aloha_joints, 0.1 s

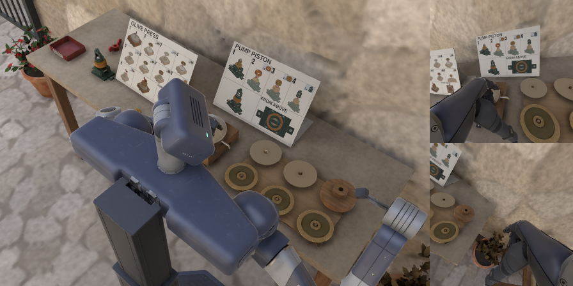R joints 96 80 -41 101 88 -102 -1, 345 -471 354, 0 0 -100, 100 0 0, 72, tips 15 -12 123, 15 106 124, 6 44 75, -10 40 66, -22 39 60. L joints 67 61 -95 141 25 -91 100, 391 158 187, 23 -35 -91, -88 -48 -4, 72, tips 15 12 123, 15 -106 124, 6 -44 75, -10 -40 67, -21 -39 60. Torso joints 638. Base. Camera -357 -465 1315, 49 42 -76, 65 -76 0
[1.174, 1.073, -1.656, 2.466, 0.434, -1.589, 1.746, 0.75, 0.015, 0.012, 0.123, 0.015, -0.106, 0.124, 0.006, -0.044, 0.075, -0.010, -0.040, 0.067, -0.021, -0.039, 0.060, 1.683, 1.399, -0.724, 1.756, 1.539, -1.785, -0.018, 0.75, 0.015, -0.012, 0.123, 0.015, 0.106, 0.124, 0.006, 0.044, 0.075, -0.010, 0.040, 0.066, -0.022, 0.039, 0.060, 0.638, 0.000, 0.000, 0.000]

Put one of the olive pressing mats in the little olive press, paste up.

[1.196, 1.073, -1.674, 2.475, 0.457, -1.594, 1.768, 0.75, 0.015, 0.012, 0.123, 0.016, -0.106, 0.124, 0.006, -0.044, 0.075, -0.010, -0.040, 0.067, -0.021, -0.039, 0.060, 1.683, 1.397, -0.725, 1.756, 1.538, -1.784, -0.019, 0.75, 0.015, -0.012, 0.123, 0.016, 0.106, 0.124, 0.006, 0.044, 0.075, -0.010, 0.040, 0.066, -0.021, 0.039, 0.060, 0.639, 0.000, 0.000, 0.000]
